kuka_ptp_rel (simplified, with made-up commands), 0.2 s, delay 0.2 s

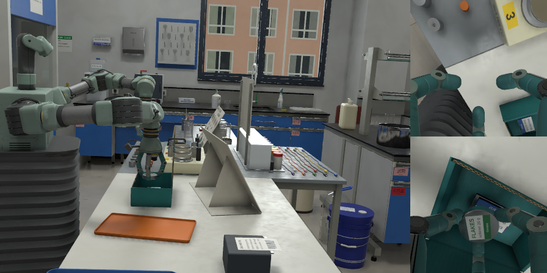R joints 100 31 -101 105 -114 98 148, 478 -124 956, 0 0 -100, 25 97 -1, 50, tips 0 -32 146, 28 17 146, -29 17 146. L joints 114 47 -107 99 -108 106 11, 501 271 1038, 0 0 -100, 100 -8 0, 52, tips 0 34 135, 29 -17 135, -29 -17 135. Torso joints 356. Base. Camera 278 -1675 1389, 25 95 -17, 97 -25 5

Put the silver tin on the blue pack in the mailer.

R: PTP_REL {A1 -2.46, A2 -0.24, A3 -0.64, A4 -0.26, A5 -1.65, A6 -1.80, A7 1.11}
R: GRIP(35.0)
L: PTP_REL {A1 0.02, A2 -0.02, A3 0.01, A4 0.06, A5 -0.01, A6 0.02, A7 0.07}
L: GRIP(51.6)
